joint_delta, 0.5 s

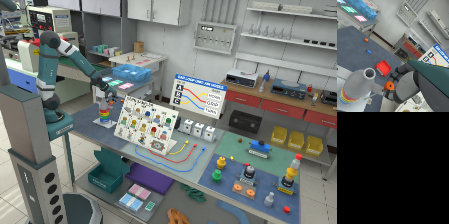R joints 14 3 139 1 0, 470 -85 1056, 0 0 -100, 97 -23 0, 19, tips 15 27 124, 24 61 126, 6 61 125. Torso joints 701. Base. Camera -630 -1124 1786, 79 40 -47, 50 -86 9

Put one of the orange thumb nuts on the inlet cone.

R500524511465504485t503516496i498490497m500495498 B500500500
